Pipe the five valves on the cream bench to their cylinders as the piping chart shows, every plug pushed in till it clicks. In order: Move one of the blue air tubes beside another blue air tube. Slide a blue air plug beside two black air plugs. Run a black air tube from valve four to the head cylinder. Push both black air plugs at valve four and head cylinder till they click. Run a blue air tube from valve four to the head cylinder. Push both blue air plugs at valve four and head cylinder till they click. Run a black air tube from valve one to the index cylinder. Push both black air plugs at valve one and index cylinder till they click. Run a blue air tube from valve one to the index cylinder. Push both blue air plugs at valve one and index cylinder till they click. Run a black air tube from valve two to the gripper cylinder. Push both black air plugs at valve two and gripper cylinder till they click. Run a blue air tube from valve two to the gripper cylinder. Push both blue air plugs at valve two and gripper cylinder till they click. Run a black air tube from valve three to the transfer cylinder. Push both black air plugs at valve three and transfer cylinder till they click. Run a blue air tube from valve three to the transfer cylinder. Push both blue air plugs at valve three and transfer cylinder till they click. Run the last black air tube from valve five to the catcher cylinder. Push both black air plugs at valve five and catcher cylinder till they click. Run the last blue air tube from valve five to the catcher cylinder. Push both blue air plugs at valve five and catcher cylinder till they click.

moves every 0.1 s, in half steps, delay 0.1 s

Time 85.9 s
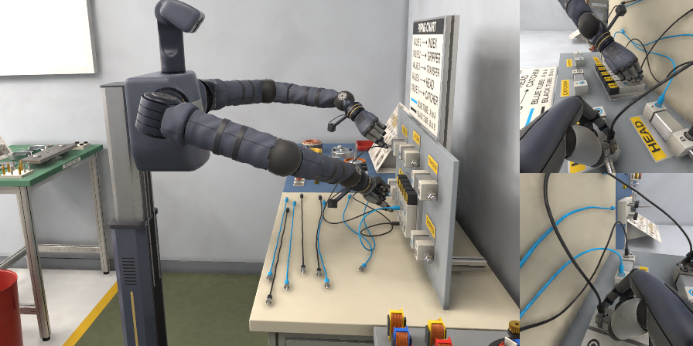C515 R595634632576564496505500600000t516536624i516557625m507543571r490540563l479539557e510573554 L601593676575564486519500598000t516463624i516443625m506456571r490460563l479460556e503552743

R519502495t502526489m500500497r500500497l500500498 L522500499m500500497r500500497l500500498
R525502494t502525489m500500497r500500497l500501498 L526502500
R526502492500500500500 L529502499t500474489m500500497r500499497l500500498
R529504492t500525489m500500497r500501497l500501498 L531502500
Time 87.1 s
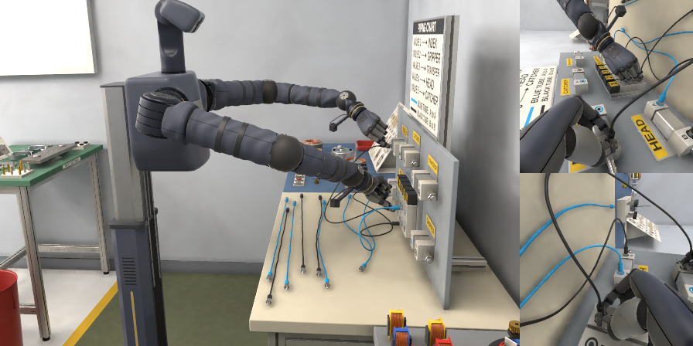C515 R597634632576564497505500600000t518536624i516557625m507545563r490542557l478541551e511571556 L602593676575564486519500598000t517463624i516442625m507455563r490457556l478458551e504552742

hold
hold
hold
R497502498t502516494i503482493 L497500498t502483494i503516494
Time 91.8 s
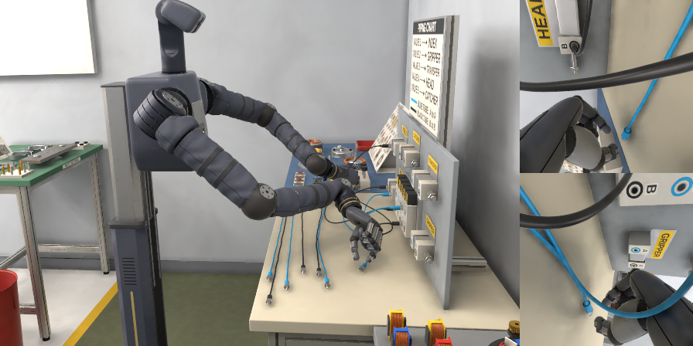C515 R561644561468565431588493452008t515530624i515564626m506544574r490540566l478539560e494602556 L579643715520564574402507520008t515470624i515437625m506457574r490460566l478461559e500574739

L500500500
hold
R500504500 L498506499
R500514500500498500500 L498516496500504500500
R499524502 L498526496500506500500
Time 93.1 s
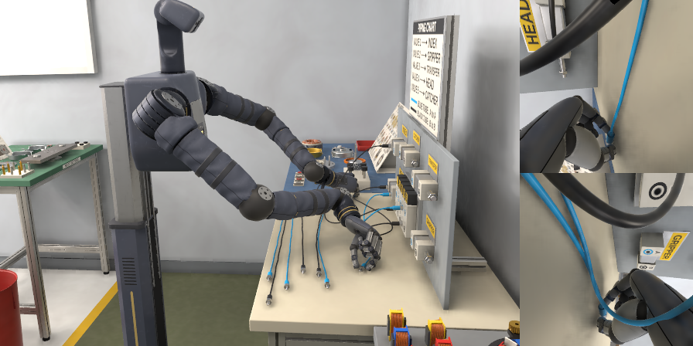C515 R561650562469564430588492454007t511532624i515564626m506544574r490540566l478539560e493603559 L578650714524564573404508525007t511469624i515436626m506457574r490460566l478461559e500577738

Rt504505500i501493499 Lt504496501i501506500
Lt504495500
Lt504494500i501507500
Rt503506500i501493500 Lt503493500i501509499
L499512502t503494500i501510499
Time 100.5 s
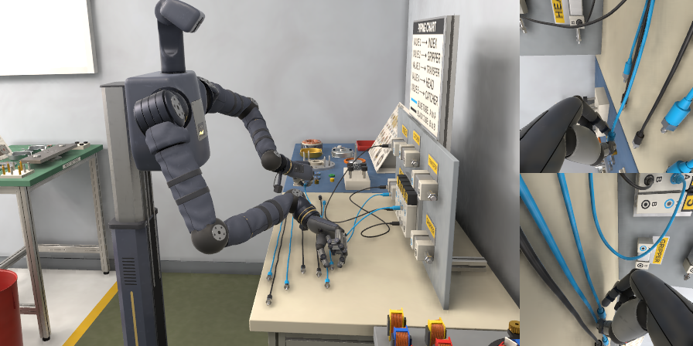C515 R542650566494564424599492486008t511530625i515563626m507543574r490540566l478539559e463622551 L537639721513564576401507511000t513464625i516442627m506456566r490458558l478459553e483570754

Rt505507500i501494500
Rt505503500i501493500
Rt504502499i501492499
Ri501492499
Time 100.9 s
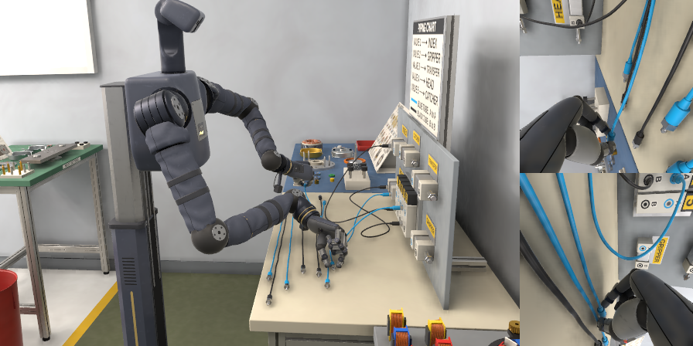C515 R543650566494564424599492486005t511532625i515560627m507543574r490540566l478539559e463622551 L537639721513564576401507511000t512464625i516442627m506456566r490458558l478459553e483570754

Ri501491499
Ri501491499
Rt504501500i502490498
Rt504503500i501492498
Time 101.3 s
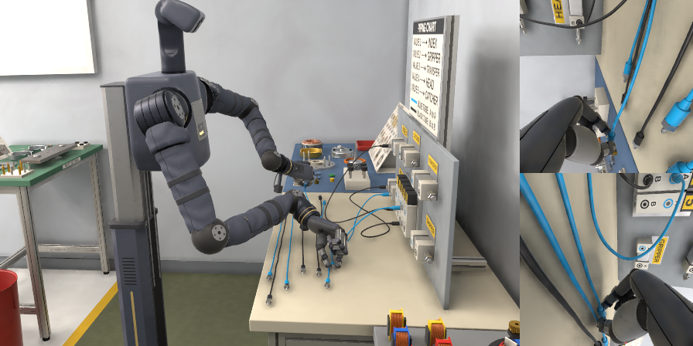C515 R543650566495564423599491486003t511532624i516557627m507543574r490540566l478539559e463622551 L537639721513564576401507511000t512464625i516442627m506456566r490458558l478459553e483570754

Rt504509498i502486496m500500498r500500499l501500499
Rt505515496i503482494m500500497r500500497l501500497
Rt505516496i503481493m500500497 L501500498
R497510498m500500497r500500497
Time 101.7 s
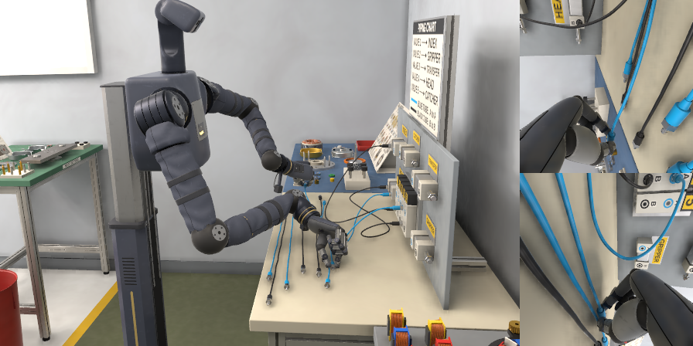C515 R543650566495564423599491486001t511533624i516554626m507544572r490540564l479539557e463622551 L537639721513564576401507511000t512464625i516442627m506456566r490458558l478459553e483570754

R497502501m500500497r500500497l501500498
R498490503t505516495i503481493m500500497l501501498
R499476506m500500497r500500497l500501498
R499466509t505514496i501484494m500500497l500500498
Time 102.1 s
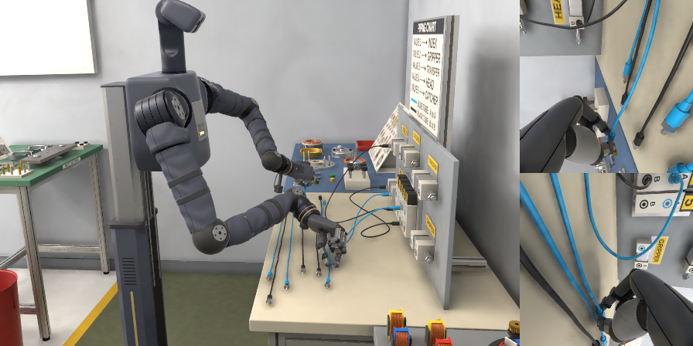C515 R543648566494564424599492485000t511533624i523551626m507544568r490540561l479540555e463622551 L537639721513564576401507511000t512464625i516442627m506456566r490458558l478459553e483570754

R499466509t506515496m500500497r500501497l500500498
R500468507t507509498i493493497m500500497l500501498
R500480504t508506499i494494498m500501498
Rr499501499
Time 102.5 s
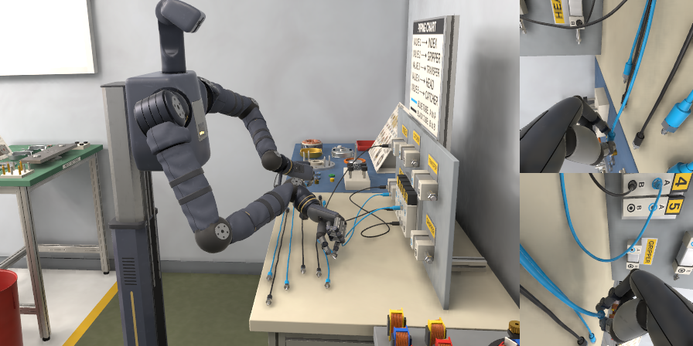C515 R543642568494565424599492486000t508533624i521551626m507544564r490541558l479541552e465621552 L537639721513564576401507511000t512464625i516442627m506456566r490458558l478459553e483570754

Rt507508498m500501501
Rt503509498i501490497m500500501r500501500
Rt500509498
R505496503 L502496497500502500500
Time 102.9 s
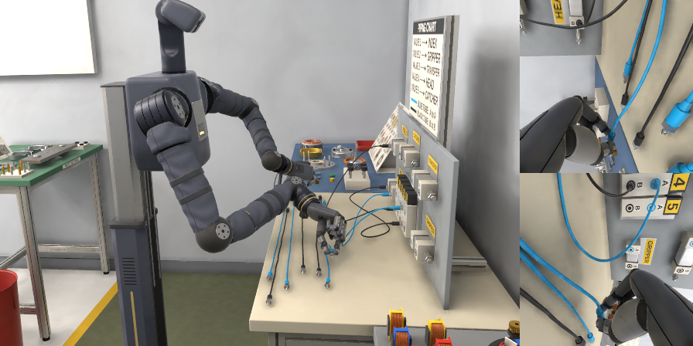C515 R543641568494564424599492486002t512531625i517552626m507545565r490542557l479541552e465621552 L537639721513564576401507511000t512464625i516442627m506456566r490458558l478459553e483570754

R514488511500498500500 L508484486500504500500
R524478522499490502500 L516470474500510500500
R532470532499476502500e525486497 L520458463500522500500
R536466536499466502500e524484487 L524450456502534501500
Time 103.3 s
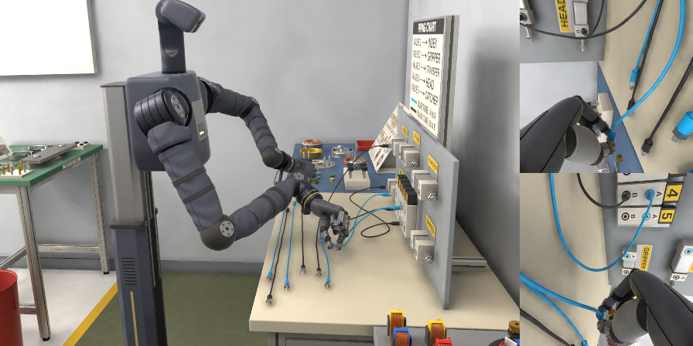C515 R546638571498564423599493491002t509530625i517550625m507545565r490542557l479541552e467620554 L539635717518564575402507517000t512464625i516442627m506456566r490458558l478459553e483569754

R538462537499462502500t503512497m500500501r500500501l500500501 L525446455502538501500
R540462538499462502500 L525444455502538501500t502488497i502512497
R541462539499462502500 L528444454501540503500t502487496i502513496m500500499
R541464539500460500500t503512497i501491497 L528444454501540503500t503486496i503515495m500500498r500500499l500500499
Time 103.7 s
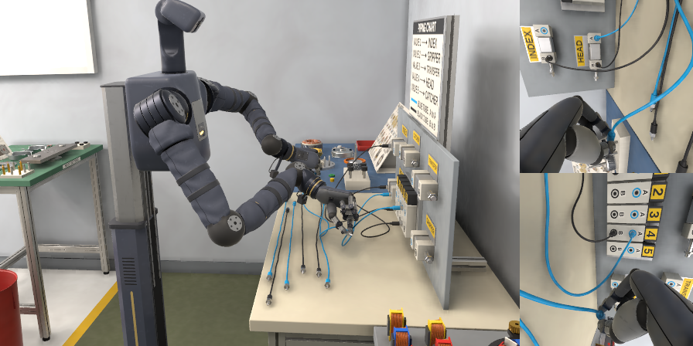C515 R556630579518563425598494518002t509530624i517550625m507544565r490542558l478541553e473617551 L546623707537563568410506543000t512463625i516442627m506456566r490458558l478459553e482564756

R540464541500460500500t503514496i501490496m500500499r500500499l500500499 L528444454502538501500t503485495i503516494m500500497r500499498l500499499
R539466543501462503500t502515496i501489496m500500498r500501498 L529442452500538500500t503484495i503517494
R537466546501462503500t503516496i502487495 L531444453499540502500m500499499l500499499
R536468548499460502500i503484494l500501499 L531444453501540503500m500499499
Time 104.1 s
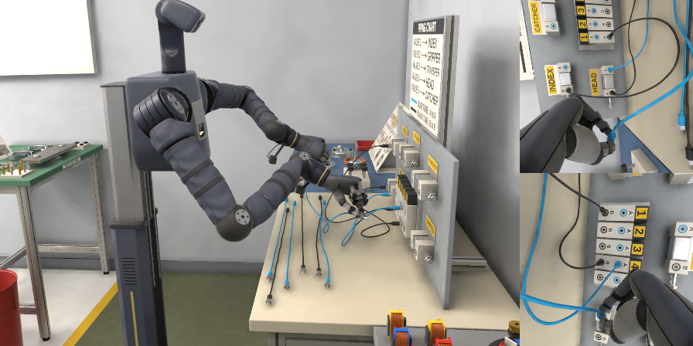C515 R566622589538563432589496545001t507532624i517551626m507545564r490543557l478541552e478613550 L553611696554563556426504567000t512463625i517443627m507456563r490457557l478458552e480559758

R534472551499460502500t504515496m500501499 L532446452501538503500t504484494
R534474551501462503500r499500499 L536450449499538502500
R533474553501462503500i501488495e532470494 L540456447500540500500e519478493
R533476558500460500500 L543460444502540501500
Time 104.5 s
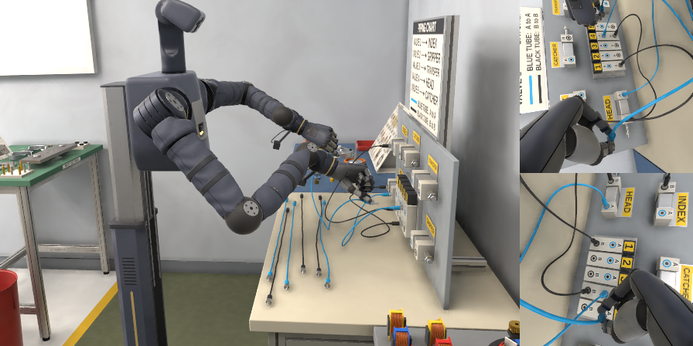C515 R574616600554564445573498569000t503533623i519548625m507545563r490543556l478542551e484608549 L560600685567564538448502586000t511463624i517442627m507455563r490457556l478458551e480555758

R532482559500460500500t513515497 L547464442501538503500
R529490560501460503500 L552470443501538503500t505484495
R525498562501460503500 L558476444502540501500
R522508563501462503500t511513497 L560484448500540500500
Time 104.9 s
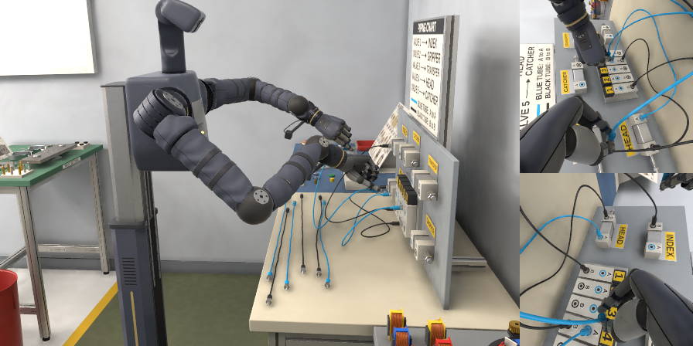C515 R581613614567564463549499587000t505534623i519550625m507546563r489543556l478542551e491602549 L571593672574564519475500597000t512463624i517442627m507455563r490457556l478458551e488550754

R517518560499464502500 L561488450499538502500
R515524556499464502500t508513497i501486494 L560494455501534503500
R520528548501464503500 L560498464502530501500
R528530538501468503500t506513496 L555502471500526500500e543502461
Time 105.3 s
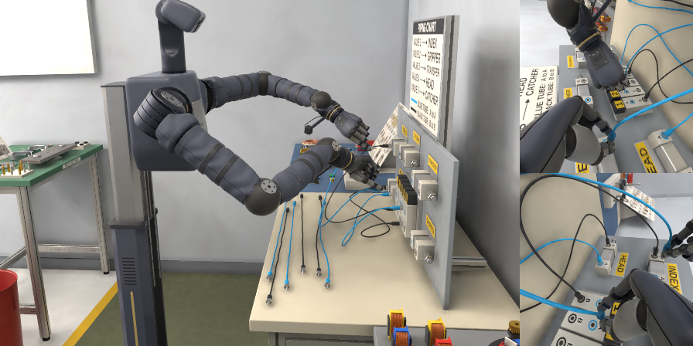C515 R585617628574565481524500597000t507533624i520550625m507546563r489543556l478542551e496597552 L584591661576565499501500600000t512463624i517442627m507455563r490457556l478458551e499544746

R530526523500480500500 L543506479500518500500t506484495
R526518511500492500500 L531510488t506485496i501515495r500500499
R514510504t506511498i498489496 L515504495500504500500t506486496i501514495
Rt506507499i497493497 L504500498t504490497i500510497
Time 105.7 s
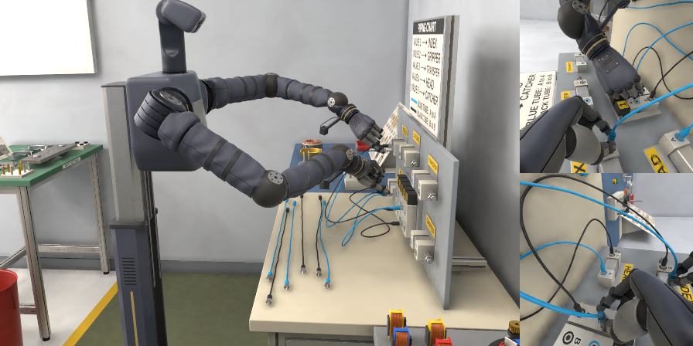C515 R591622632575565490513501599000t506534623i521549625m507546563r489543556l478542551e500593555 L593593657575566492512500599000t514463625i516442627m507455563r490457556l478458551e506546740

Rt506506500i497494498m500499501r500500501l501499501 Lt503491497m500501501r500500501l501501501
Ri499492497m500499502 Lt501490497i501510497m500501502r500501502
Rr500499502 Lm500501503l501501502
Rm500500502l501500501
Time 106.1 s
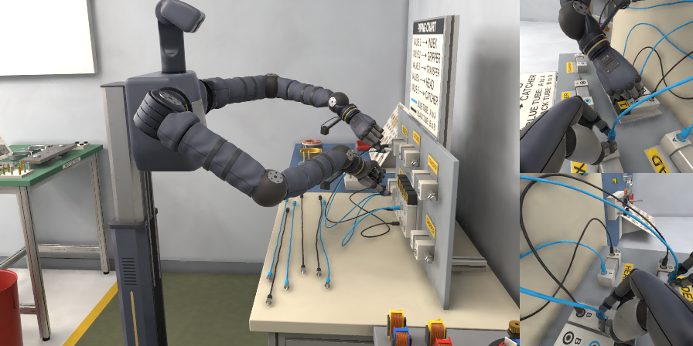C515 R591622632575565490512500599002t508531625i517551626m507545564r490543557l478541552e500593555 L593592656575566491512500599000t515464625i515442627m507456564r490458557l478459552e506547739

hold
hold
R500500504501508498500
R501502510499522497500
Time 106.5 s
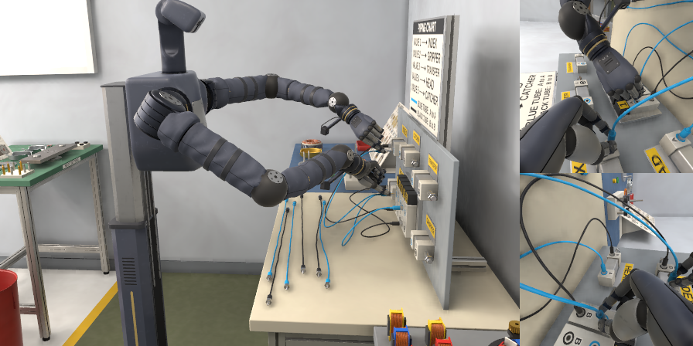C515 R591622632575565490513500599002t508531625i517551626m507545566r490542558l479541553e500593555 L593592657575566491512500599000t515464625i516442627m507456566r490458558l479459553e506547739

R502502515499532494500
R502502515499534494500t504510498i502491497
R501502510500526496500t503512497i502489496m500500499
Rt502513496i502488495m500500498r500501499l500500499 Lt500489497r500500501
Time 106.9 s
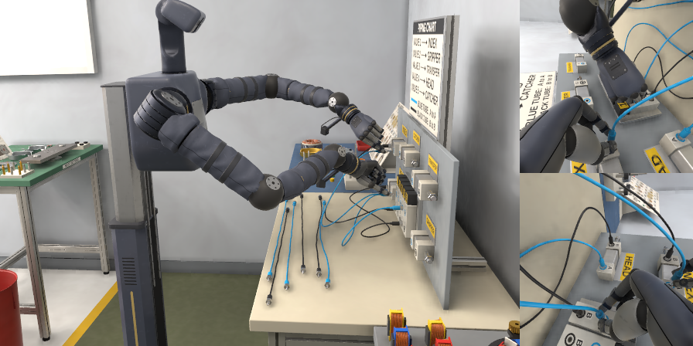C515 R592622635573563474534500594002t508531625i517551626m507545566r490542558l479541553e498598564 L593592657575566491512500599000t515464625i516442627m507456566r490458558l479459553e506547739

Rt504510497i501491497r500501498
Rt505509498i501493497r500500499
Rm500500501l500500501
Rr500500501
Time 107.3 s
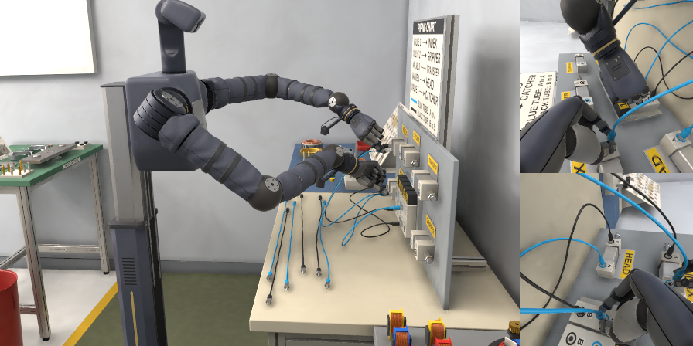C515 R592623634573562472536499593002t508530624i517550625m507545564r490542557l478541552e497599566 L594592656575566491512500599000t513464625i516442627m507456566r490458559l479459553e506547739

Rr500500501
hold
R500498500500504500500 L500500500500498500500
R505498503499514502500 L504500500499496502500
